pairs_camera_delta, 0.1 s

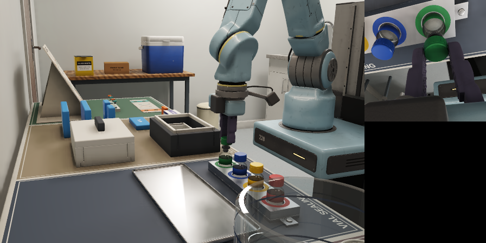R 105 34 795, -1 97 24, -33 -23 92, 24. Camera 308, 1 -97 -23

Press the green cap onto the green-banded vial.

position x=-1 y=+1 z=+0 grip=-24
